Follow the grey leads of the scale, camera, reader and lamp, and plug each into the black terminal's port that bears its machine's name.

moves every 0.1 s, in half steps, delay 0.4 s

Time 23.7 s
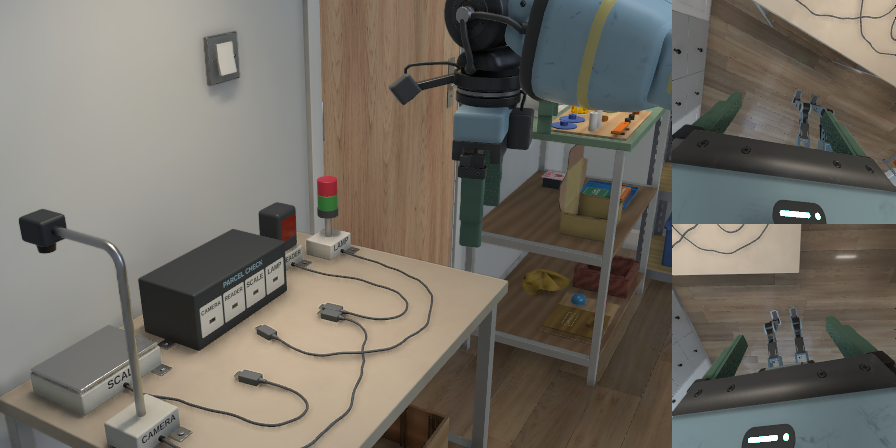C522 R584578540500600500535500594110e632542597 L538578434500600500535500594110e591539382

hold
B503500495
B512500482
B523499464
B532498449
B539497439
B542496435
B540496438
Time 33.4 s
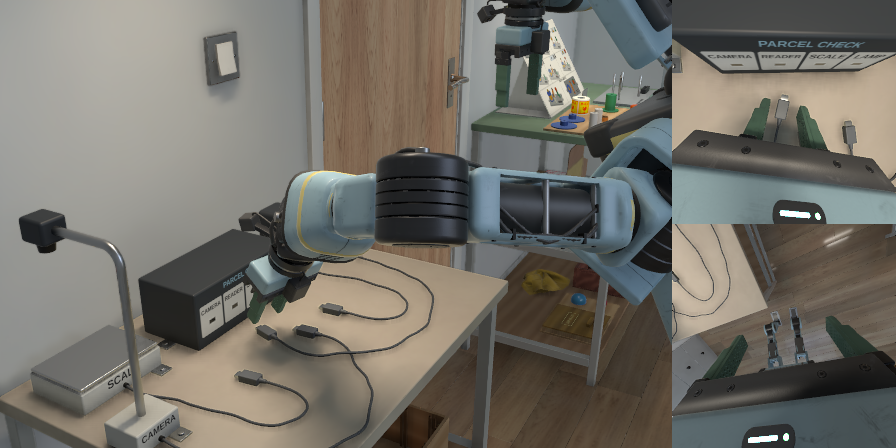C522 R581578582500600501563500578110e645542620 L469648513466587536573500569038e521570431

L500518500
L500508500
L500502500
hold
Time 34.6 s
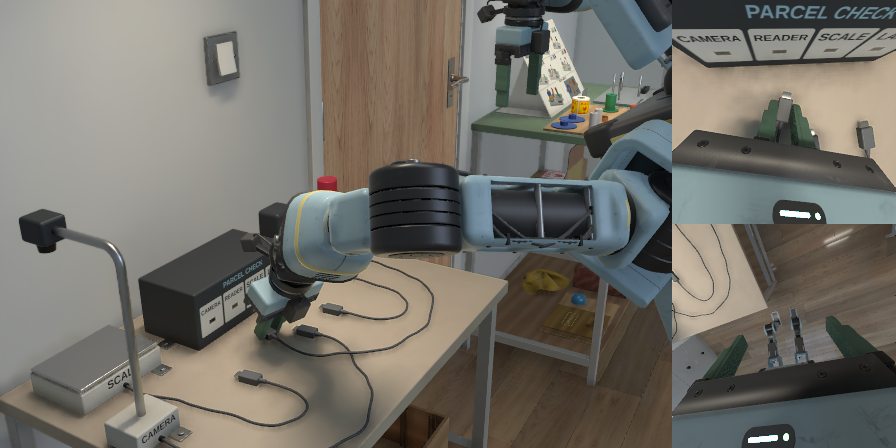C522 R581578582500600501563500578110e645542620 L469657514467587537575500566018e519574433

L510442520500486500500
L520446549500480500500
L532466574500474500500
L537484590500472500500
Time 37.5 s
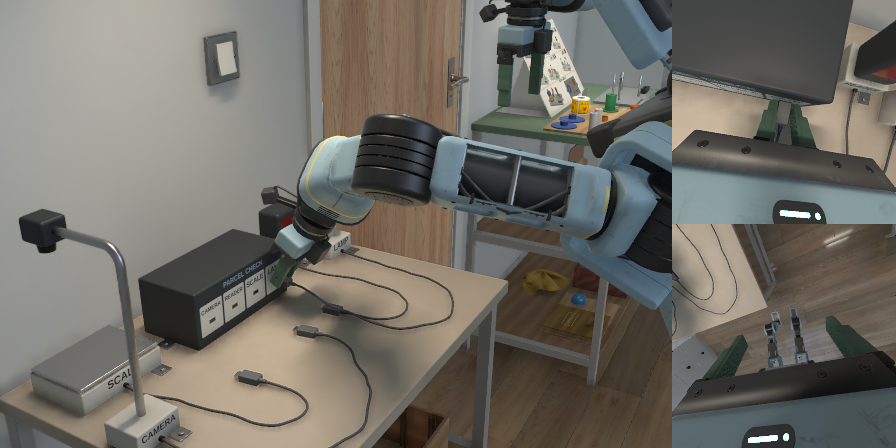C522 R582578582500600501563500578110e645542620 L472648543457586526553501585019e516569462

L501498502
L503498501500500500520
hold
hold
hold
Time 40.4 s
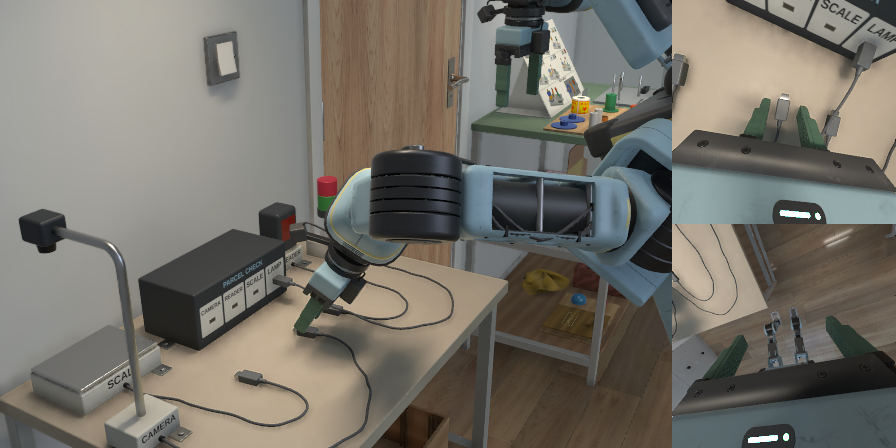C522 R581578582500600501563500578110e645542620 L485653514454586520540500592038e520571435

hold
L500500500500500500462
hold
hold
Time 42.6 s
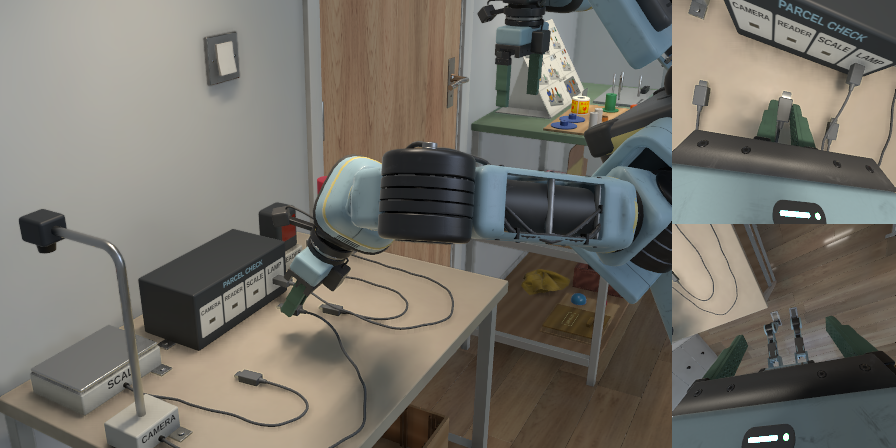C522 R581578582500600500563500578110e645542620 L477644510455586523546500589018e522569429

L474518504
L489510504
hold
hold
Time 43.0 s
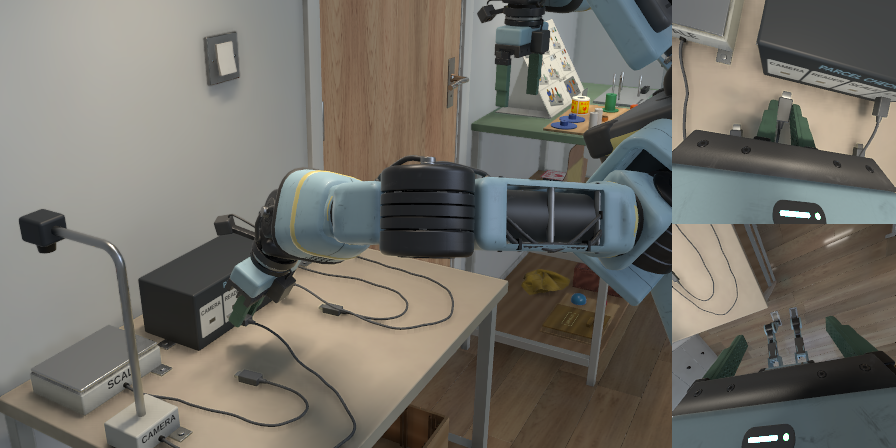C522 R581578582500600501563500578110e645542620 L459645503458587527553500585018e522572428

hold
L498502504501500502500
L495502508503500501500
L493502509
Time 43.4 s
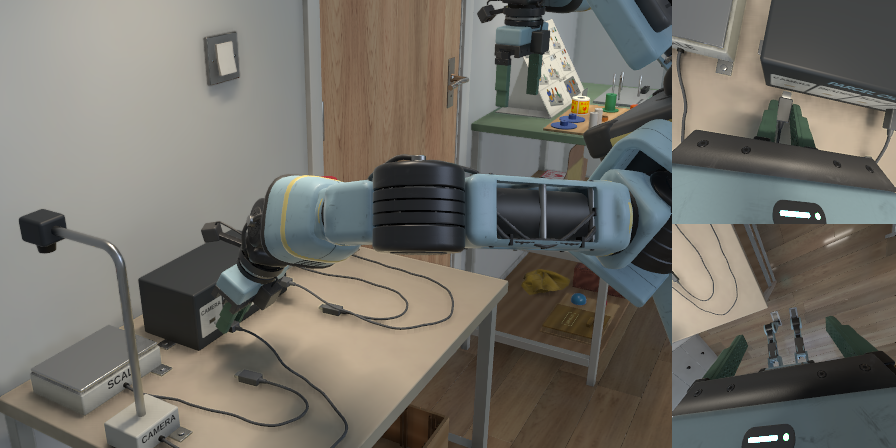C522 R581578582500600501563500578110e645542620 L455648504458587527553500585018e520573432

L491500508
L488500507
L486500508501500502500
L483500510
L479500515502500503500
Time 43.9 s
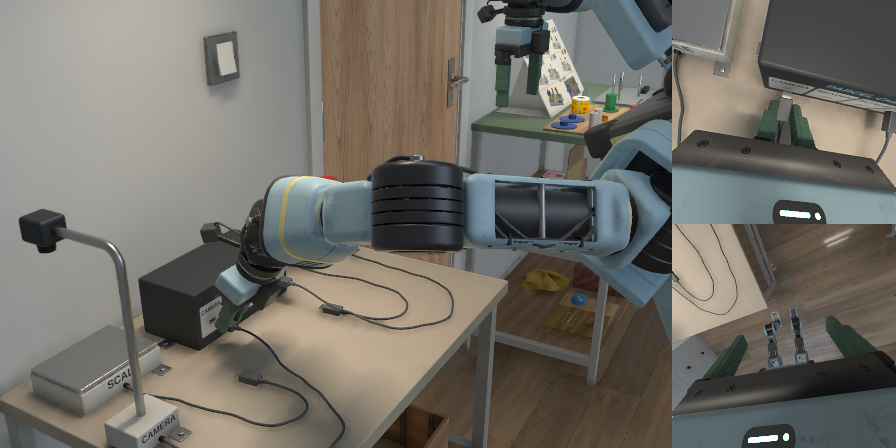C522 R581578582500600501563500578110e645542620 L454648505457586528553499585018e520573433

L477500516503500505500
L477500516504500507500
L477500516
hold
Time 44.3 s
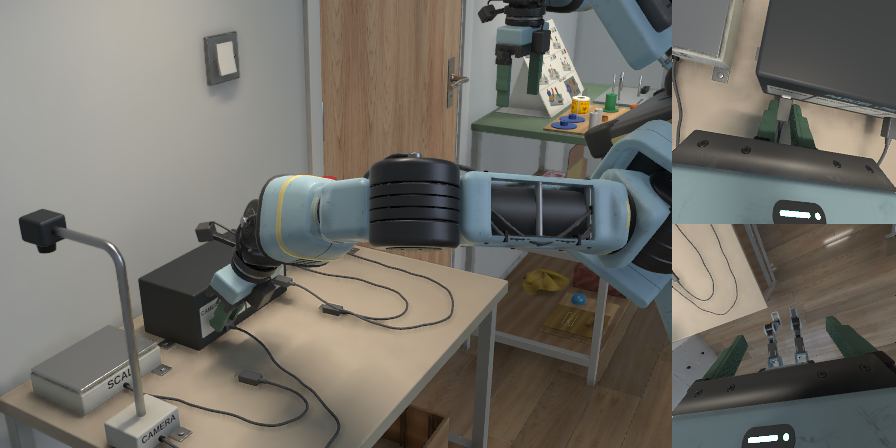C522 R582578582500600501563500578110e645542620 L452648506458586528553499585018e519573435

hold
hold
L491498508501500502500
L499498503500500500500
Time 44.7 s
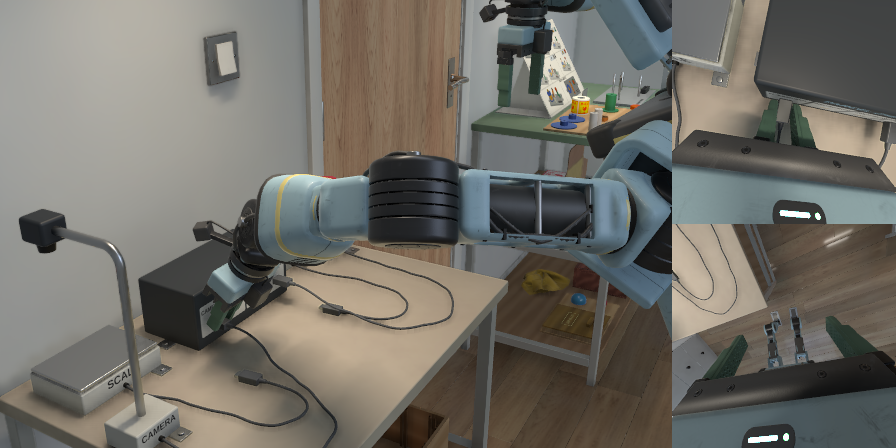C522 R582578582500600501563500578110e645542620 L451648507457586528553500585019e519573437

L501498502
L503498501500500500520
hold
hold
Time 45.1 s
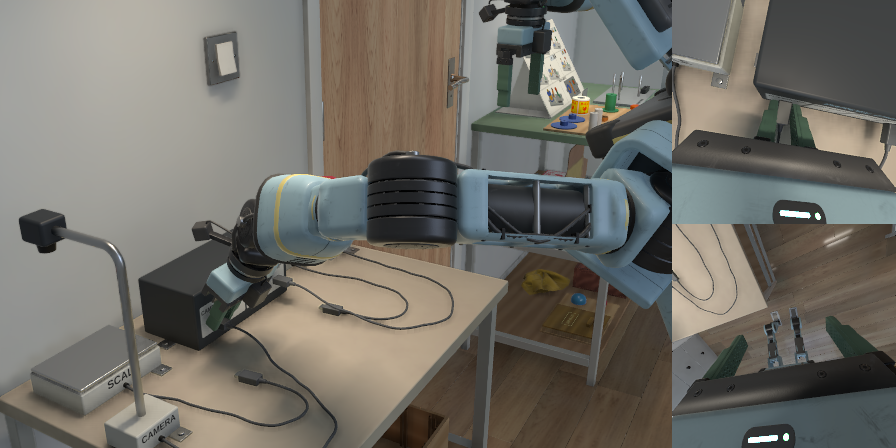C522 R582578582500600501563500578110e645542620 L451648507457586527553500585018e518573437

hold
hold
L505494497
L509486492
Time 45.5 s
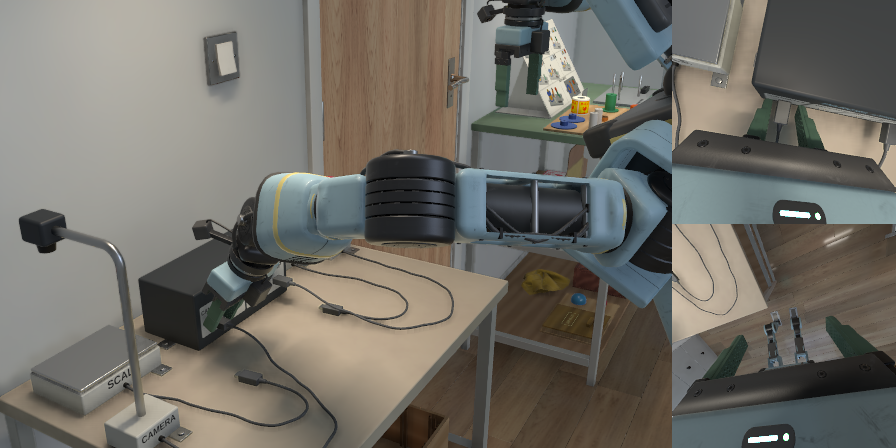C522 R581578582500600501563500578110e645542620 L451648508457586527553500585038e518573437

L519476482
L529472466500498500500
L536476446500494500500
L538488426499490498500
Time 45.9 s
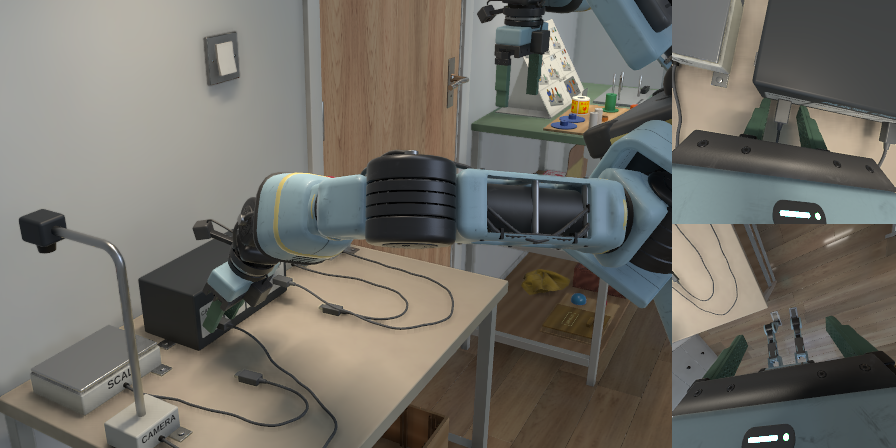C522 R581578582500600501563500578110e645542620 L451648507457586527553500585038e519572436

L538498419499486498500
L536508420499486498500
L529522436499490498500
L519532458500494500500
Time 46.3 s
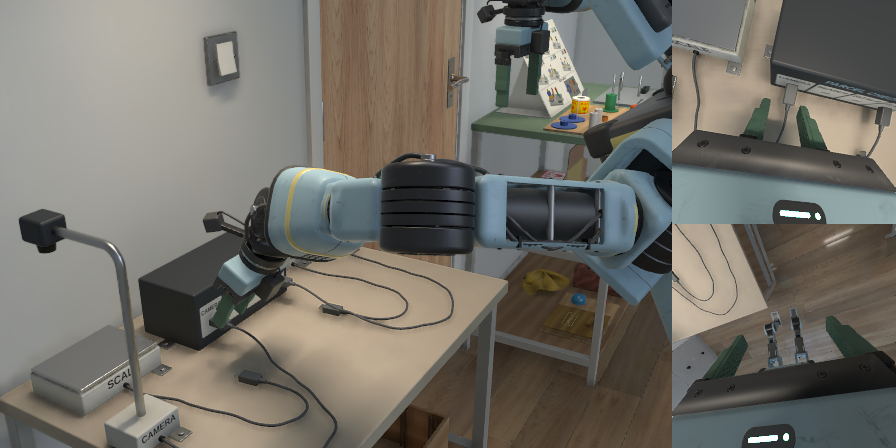C522 R581578582500600500563500578110e645542620 L457642500456586526551500586038e523571426

L508532479500496500500
L502524492
hold
L500502500
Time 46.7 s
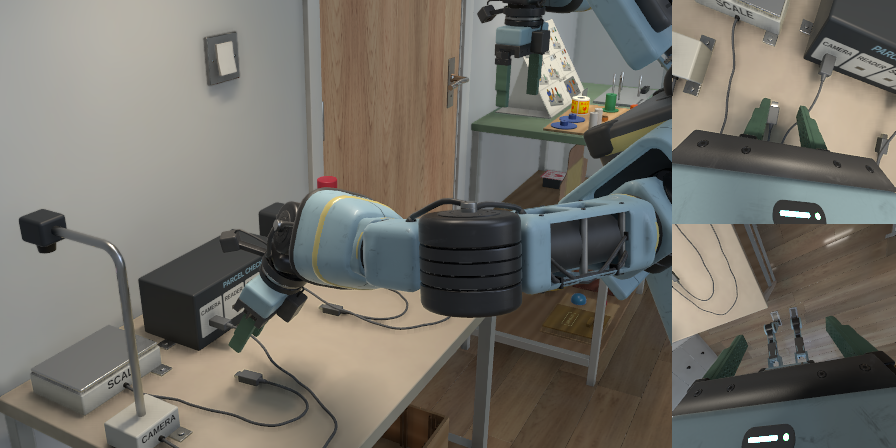C522 R581578582500600500563500578110e645542620 L465644484455586522544500590038e531579410

hold
hold
L501508502
L499518503
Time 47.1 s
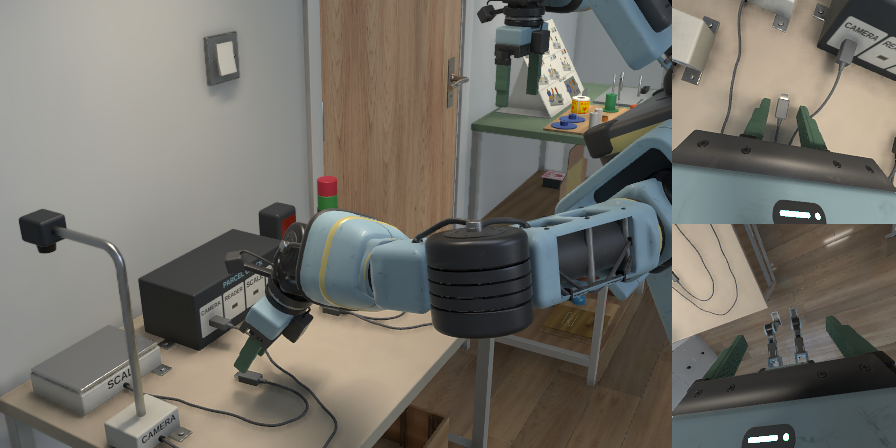C522 R581578582500600500563500578110e645542620 L466649481454586521542500591038e532581408

L498530501
L498534501500502500500e492504510
L500528500e494508506
L500516500e496506505
L500506500500500500500
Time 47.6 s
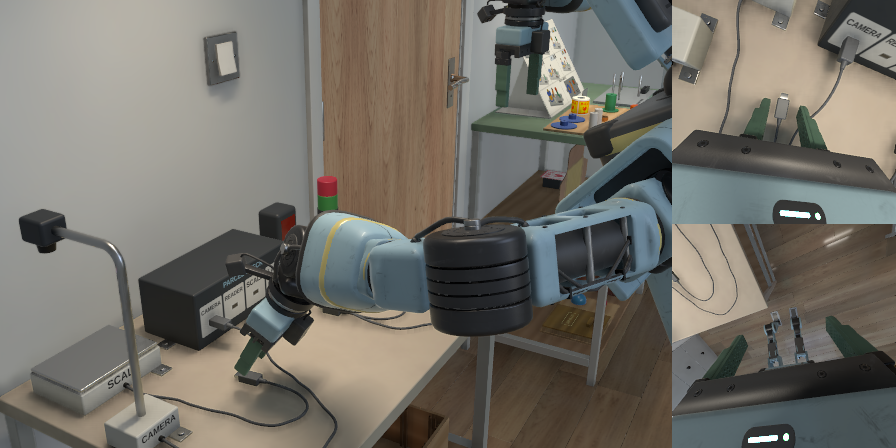C522 R581578582500600501563500578110e645542620 L466651481454586521542500591038e532581408

hold
L500500500500500500462
hold
hold
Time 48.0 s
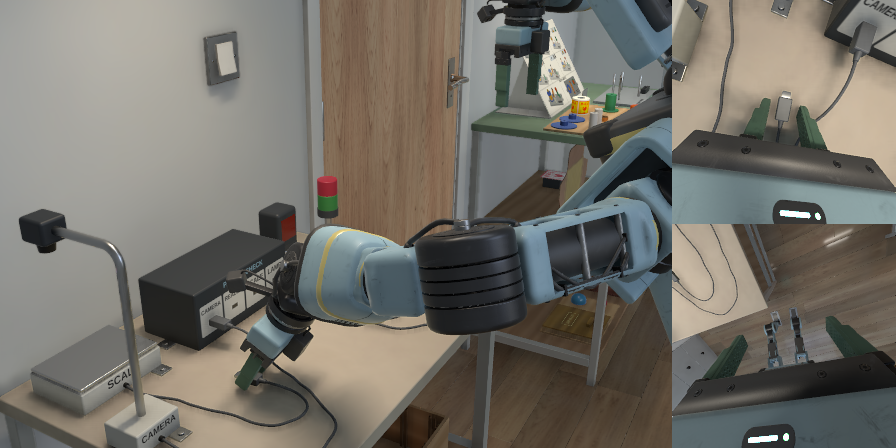C522 R581578582500600501563500578110e645542620 L466657481455586521543500591038e531582410

hold
L500498500
L500490500
L501478502
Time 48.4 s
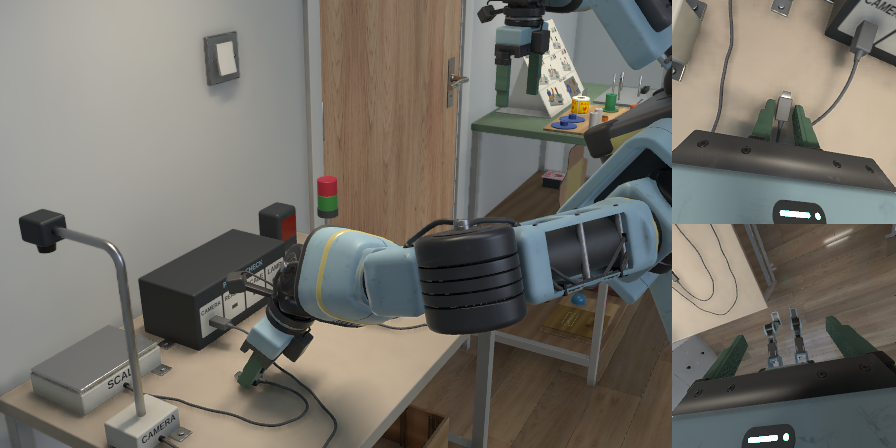C522 R581578582500600501563500578110e645542620 L466657481455586521543500591019e531582410

L501460506500502500500
L503446517
L509448543500504500500
L515458572500508500500
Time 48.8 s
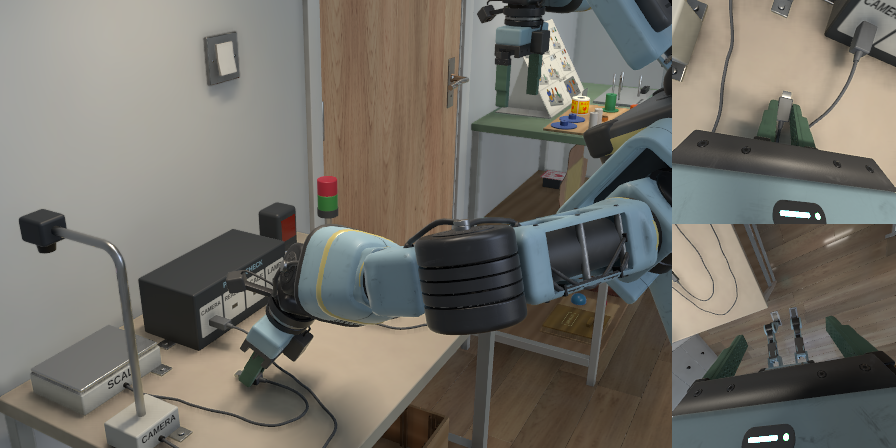C522 R581578582500600501563500578110e645542620 L466656481455586521543500590018e531582410

L520476593500508500500
L522494599500508500500
L523502601499510498500e465470582
L522502599502510499500
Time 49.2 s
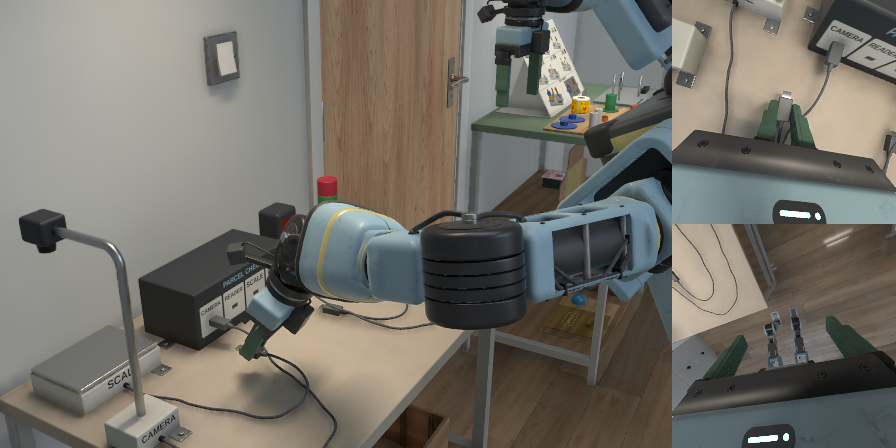C522 R581578582500600501563500578110e645542620 L467646486455586523544500590018e531579410

L517506595502508499500
L509510585500506500500
L500518567
L491522543
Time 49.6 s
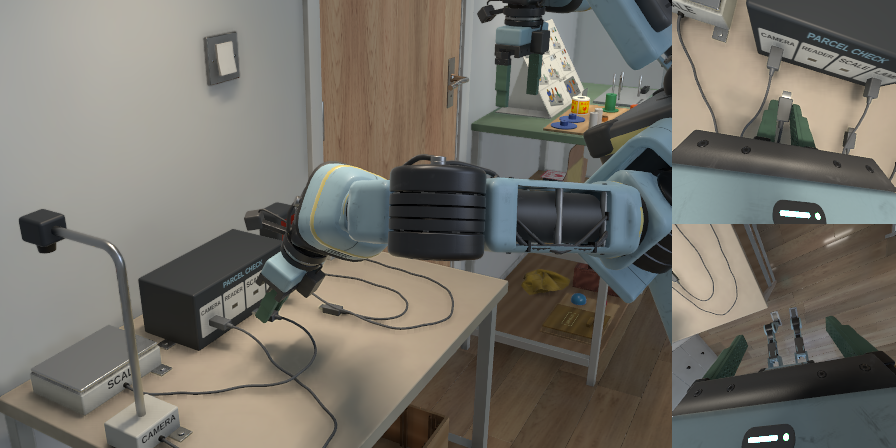C522 R581578582500600501563500578110e645542620 L471643506457587525550500587018e523570426

L488518523
L490510511
L495504503
L498500501
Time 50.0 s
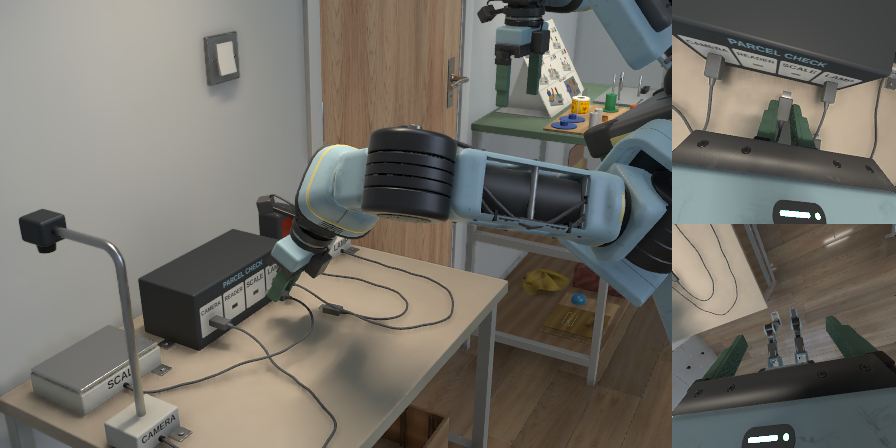C522 R581578582500600501563500578110e645542620 L473645525458587526554500584018e518567443

hold
hold
L492500502501500502500
L487500505
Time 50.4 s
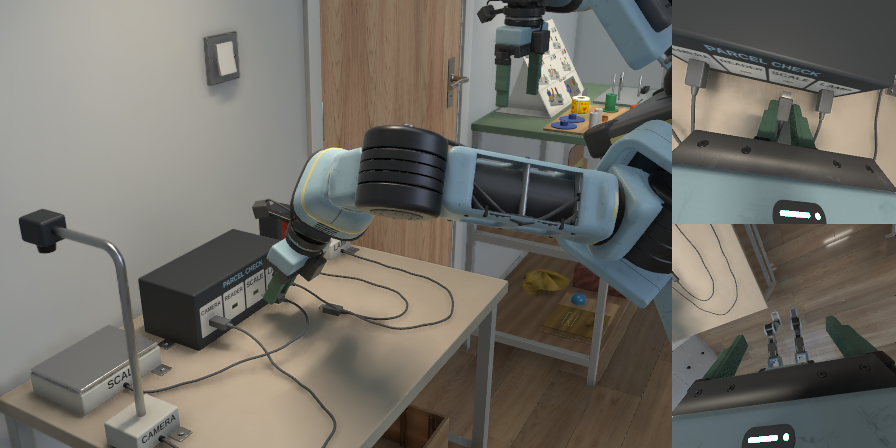C522 R581578582500600501563500578110e645542620 L471648528458587527554500584018e517568448

L485500506503500501500
L488500507
L490500506
L488500507
L483500510501500502500
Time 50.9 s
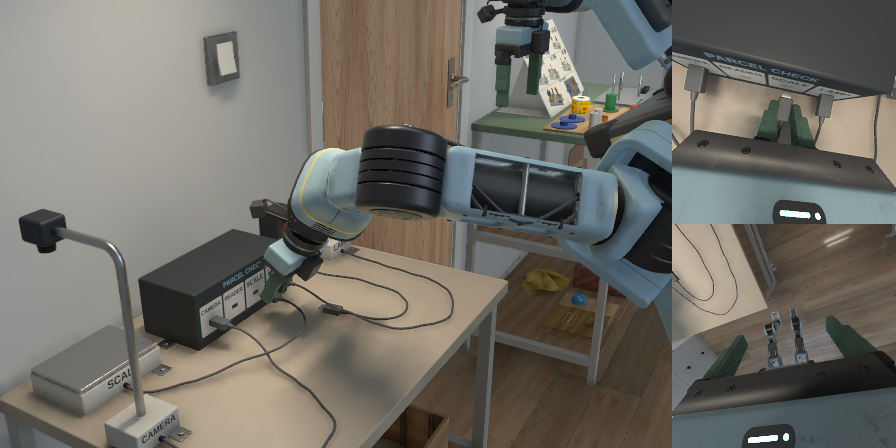C522 R581578582500600501563500578110e645542620 L469648529457586527554500584018e517569448

L479500515502500503500
L477500516503500505500
L478500513503500505500
L478500513
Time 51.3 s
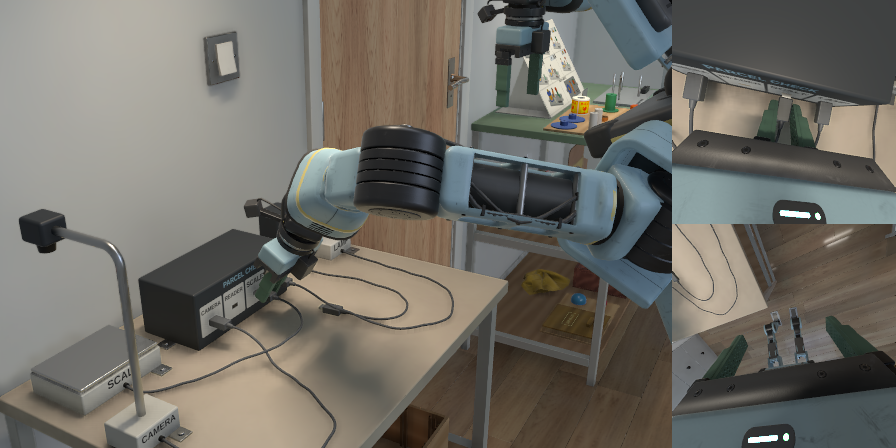C522 R581578582500600501563500578110e645542620 L467648530457586528554499584018e517569450

hold
hold
hold
L490500506502500503500
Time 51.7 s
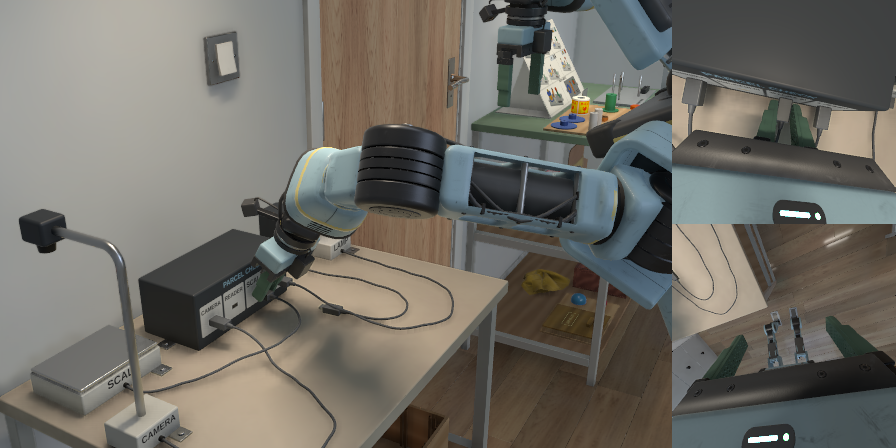C522 R582578582500600501563500578110e645542620 L466648531457586528553500585018e516569452

L498500501501500502500
L500500500
L502500499500502500520
hold
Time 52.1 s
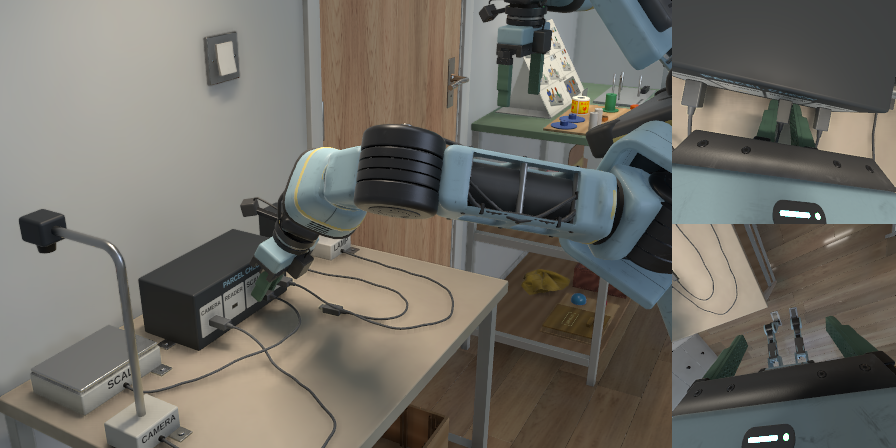C522 R582578582500600501563500578110e645542620 L466648531457586528553500585018e516569452

L503500501500500500500
hold
hold
hold
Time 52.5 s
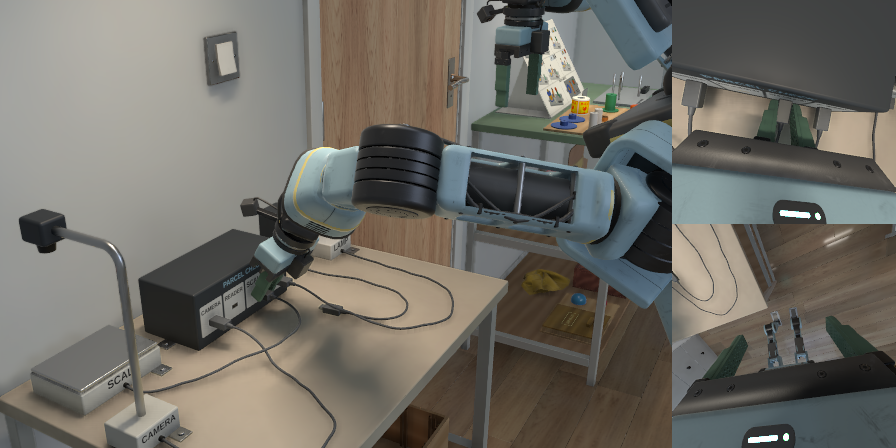C522 R581578582500600501563500578110e645542620 L466648531457586528554500584018e516569451

L499498498500500500488
L502494496
L510486494
L525476492
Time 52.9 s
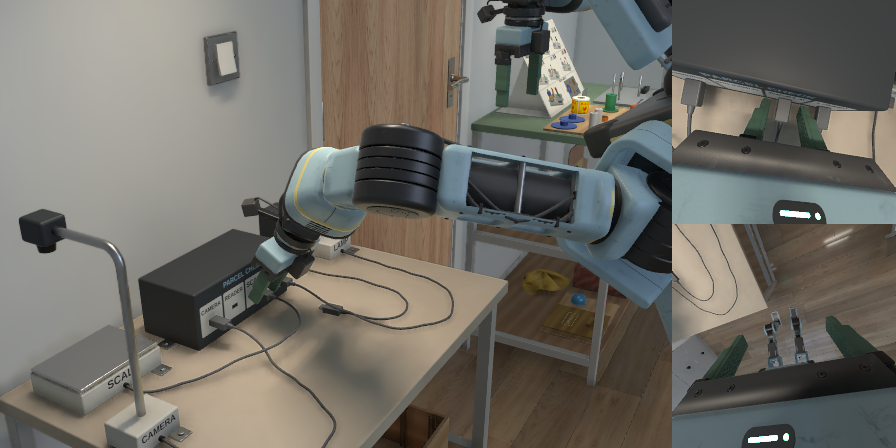C522 R581578582500600501563500578110e645542620 L466648531457586528554500584038e516569451

L543470493500498500500
L565476503500494500500
L583488514499492498500e504486502
L589498521499490498500
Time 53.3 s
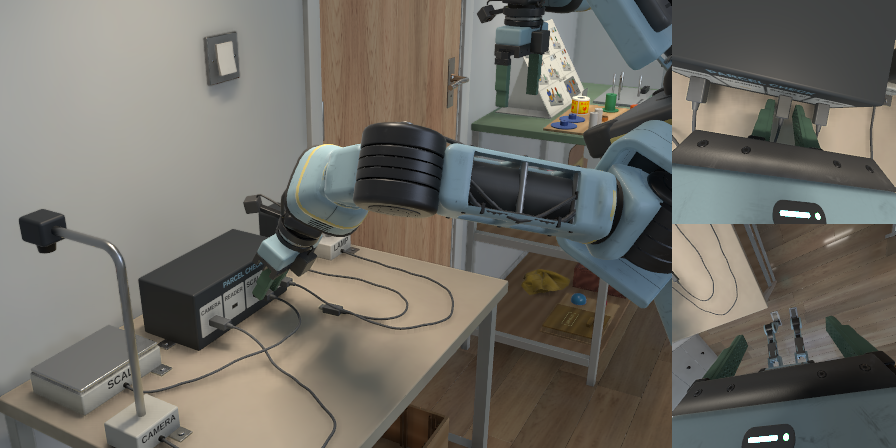C522 R581578582500600500563500578110e645542620 L468646530457586528554500584026e517568450

L585506522499490498500
L570516519499492498500
L550526514
L527528507499498498500
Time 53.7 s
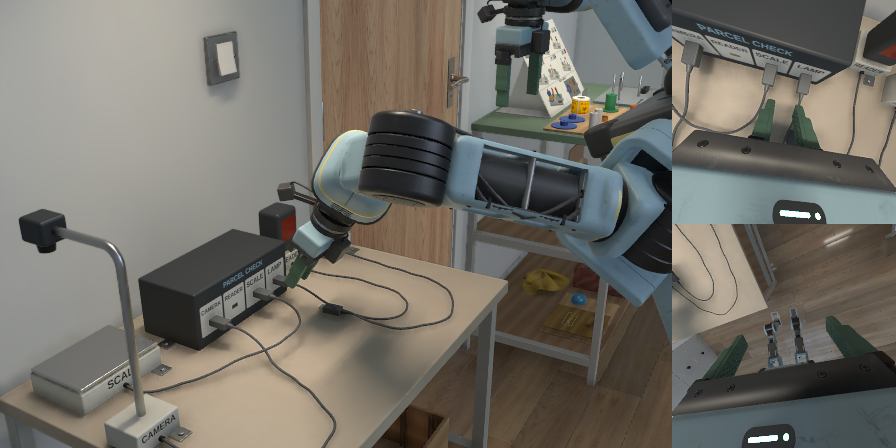C522 R581578582500600501563500578110e645542620 L483642531456586526550500587026e518564447

L510524501
L503514501
hold
hold
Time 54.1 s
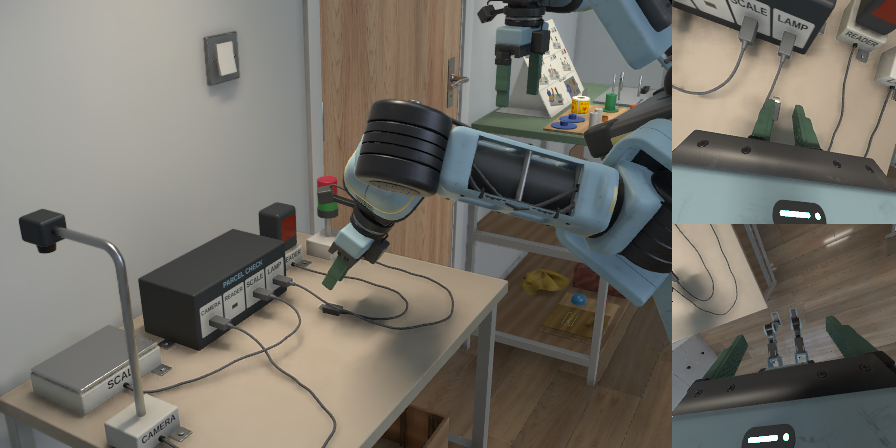C522 R581578582500600501563500578110e645542620 L496646535455586523545500589026e518563454

hold
L499508498
L498516497
L498520497
L498518497
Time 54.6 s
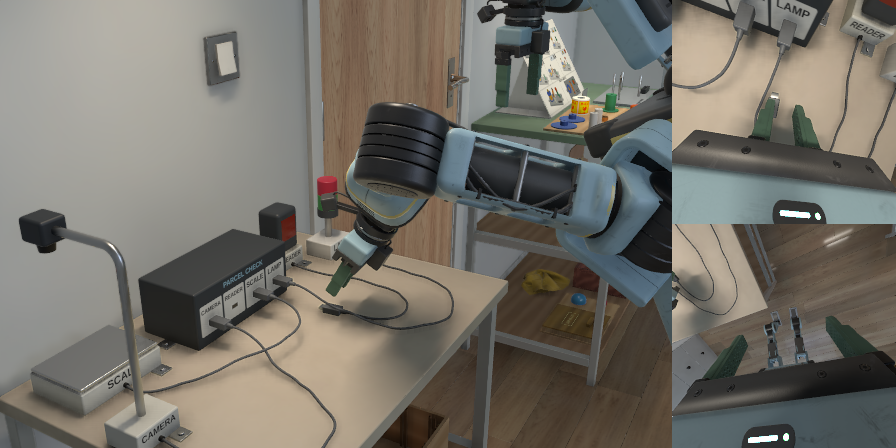C522 R581578582500600501563500578110e645542620 L497648535455587522545500589026e518564455

L496514493
L496508489
L495504487
L496504489
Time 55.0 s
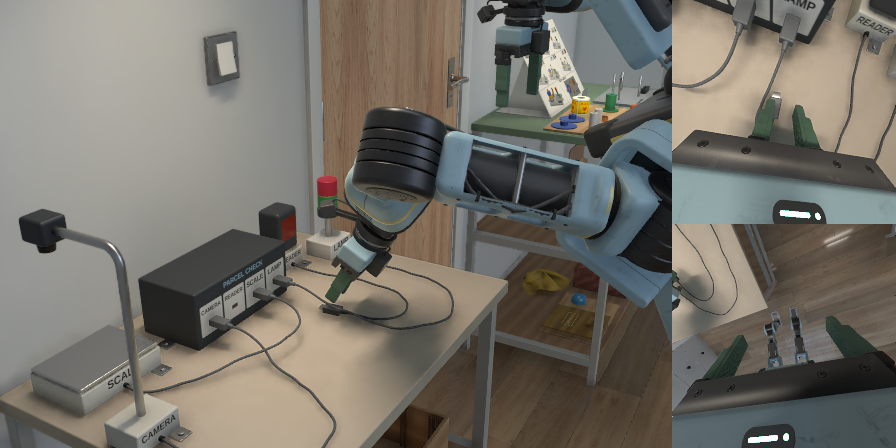C522 R581578582500600501563500578110e645542620 L497651534455587522545500589026e517565456

L496510493
L498516497
L500516500
L500512500
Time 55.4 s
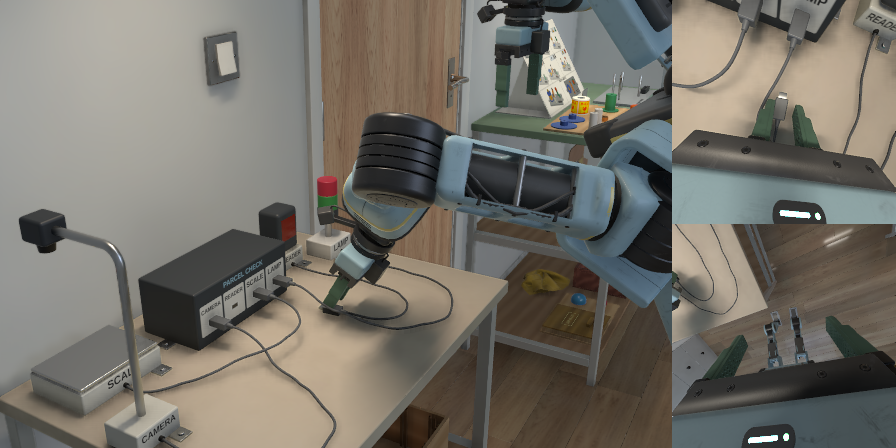C522 R581578582500600501563500578110e645542620 L496653532455587522545500589026e517567454

hold
hold
L500500500500500500474
hold
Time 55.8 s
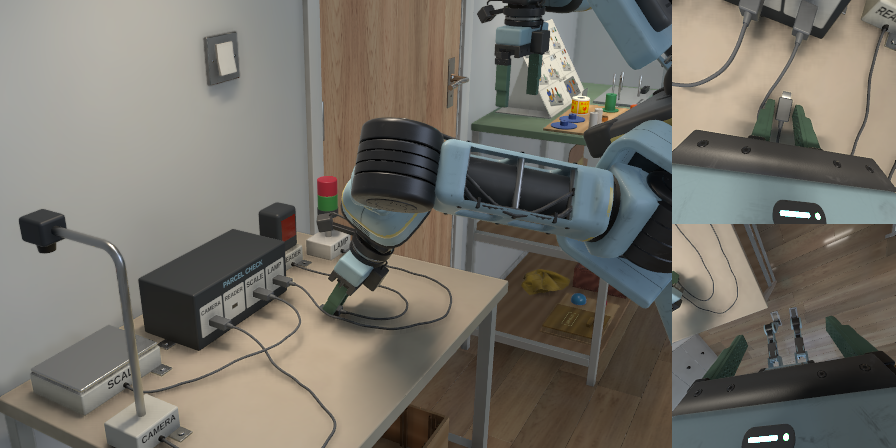C522 R581578582500600501563500578110e645542620 L495656532455587522545500589026e516568454

hold
hold
L501498502
L501490502
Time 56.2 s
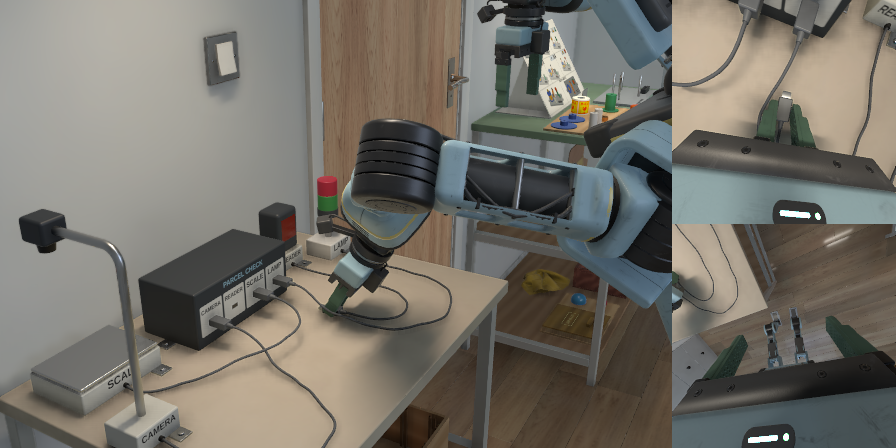C522 R581578582500600501563500578110e645542620 L495656531455587522545500589019e516568454

L500478500
L492460495500502500500
L482446490500504500500
L461448474500506500500
L439460460501506502500
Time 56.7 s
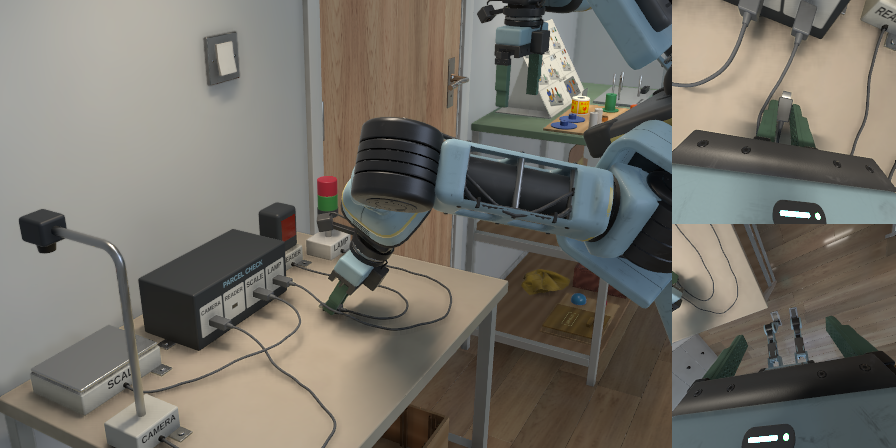C522 R581578582500600501563500578110e645542620 L495655532455587522545500589018e516568454

L424480450501506502500e509510441
L418494449500506500500e506522448
L419504453500508500500
L421510461
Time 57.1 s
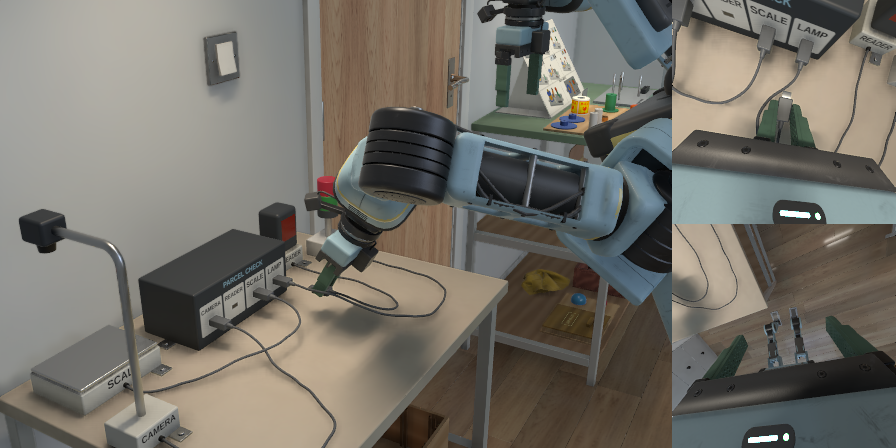C522 R581578582500600500563500578110e645542620 L489644528456587524548500588018e519563448

L437518477498504501500
L455522494
L472518503
L486512504
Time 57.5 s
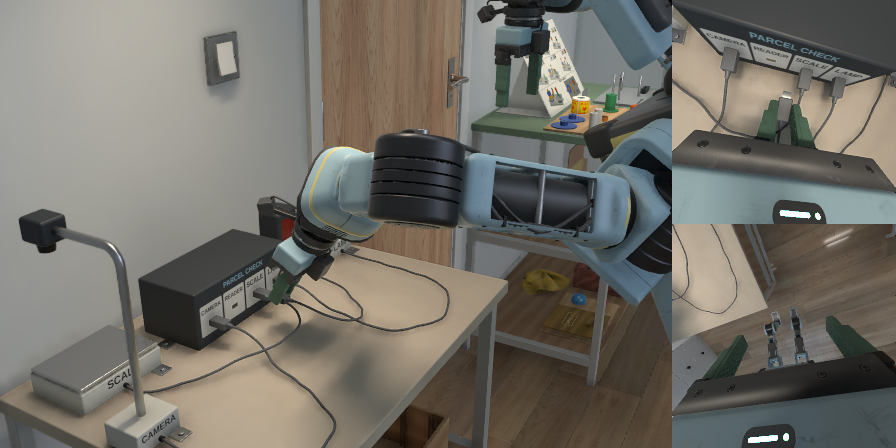C522 R581578582500600501563500578110e645542620 L472644517458587527553499585018e520567436

hold
hold
hold
L495500503
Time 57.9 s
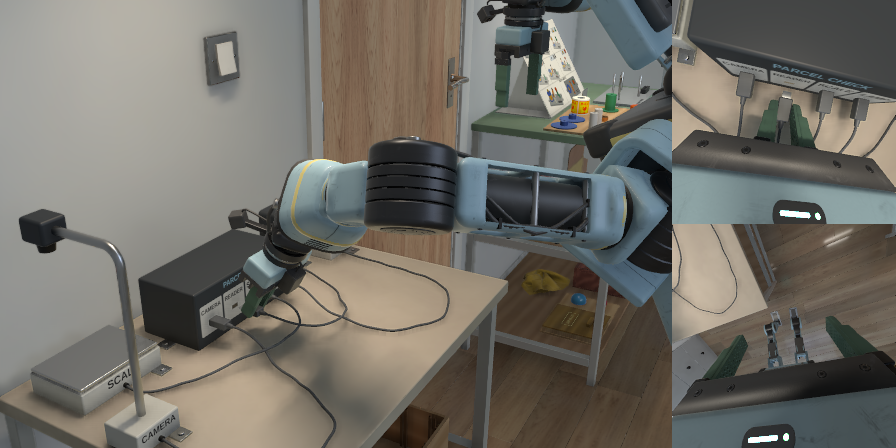C522 R581578582500600501563500578110e645542620 L463648516458587527554500584018e519569438

L491500508
L491500508
L491500508501500502500
L488500507
L486500508
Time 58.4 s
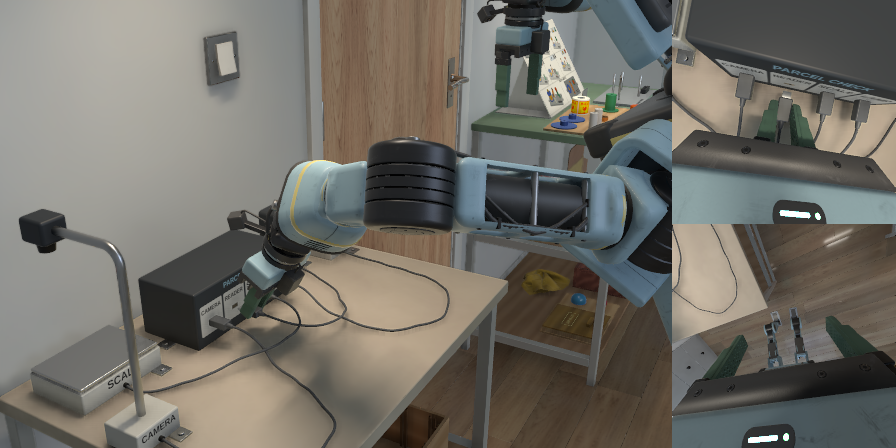C522 R581578582500600501563500578110e645542620 L463648516458587527554500584018e519570439

L486500511
L480500514504500502500
L477500516505500504500
L477500516503500505500
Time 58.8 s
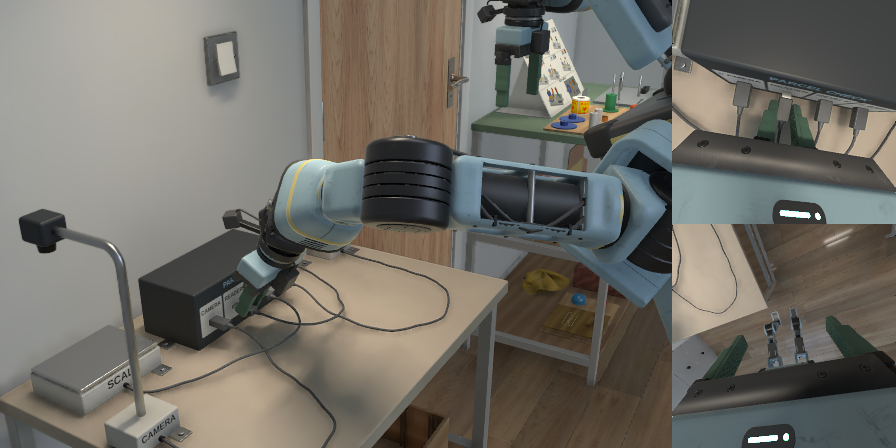C522 R581578582500600501563500578110e645542620 L460648518457586527554500584018e518570442

L478500513
hold
hold
hold
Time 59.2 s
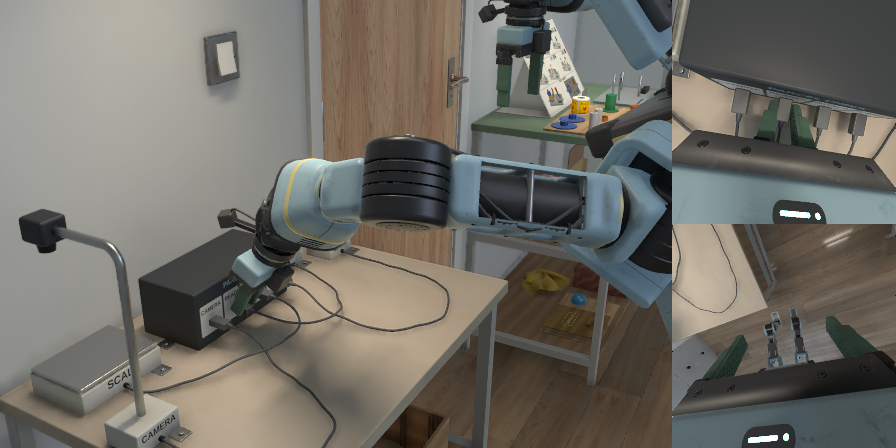C522 R582578582500600501563500578110e645542620 L459648519458586527553500585018e517570444

L490498506502500503500
L498498501501500502500
L500498500
L503498501500502500520
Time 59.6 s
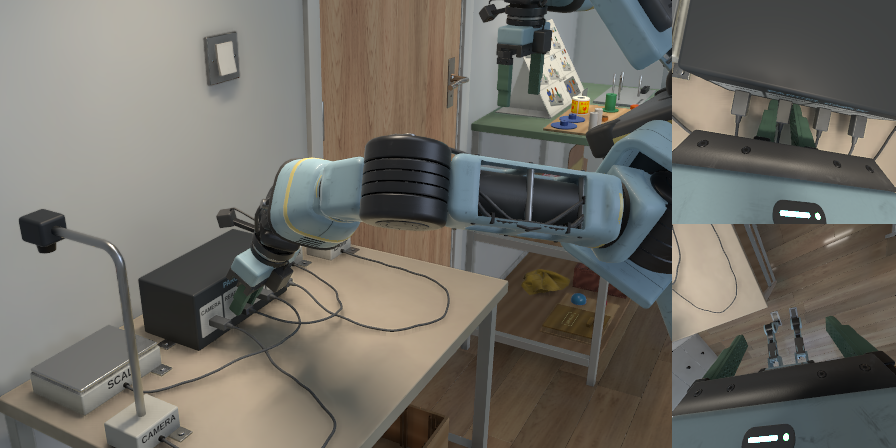C522 R582578582500600501563500578110e645542620 L458648519457586527553500585018e517570444

hold
hold
hold
L501500497
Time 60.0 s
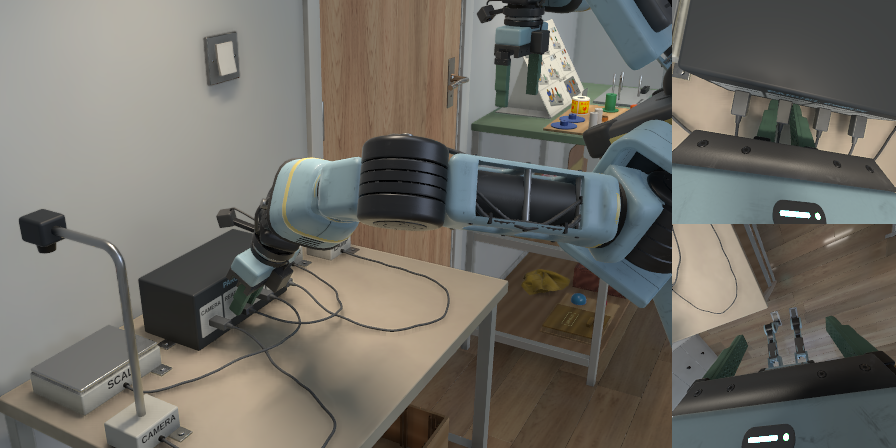C522 R581578582500600501563500578110e645542620 L458648519457586527553500585018e517570444

L504494495
L512484493
L522468487
L533454478
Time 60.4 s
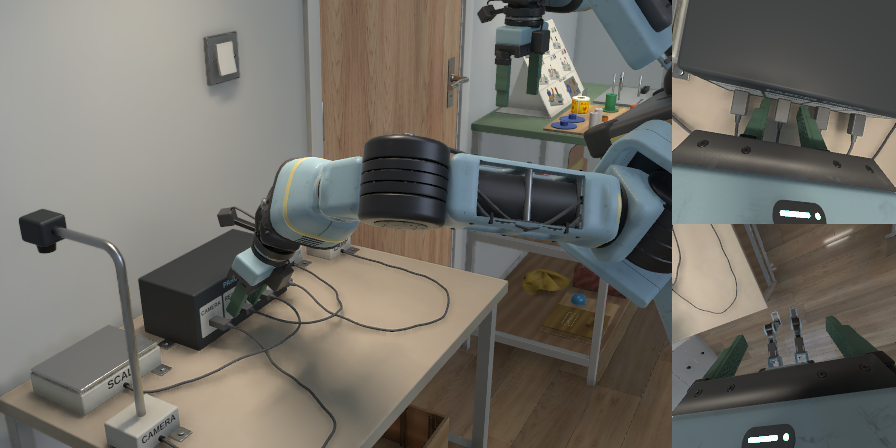C522 R581578582500600501563500578110e645542620 L459648519458586527554500584038e517570444

L547442470
L554438466500498500500
L552442467
L544452472
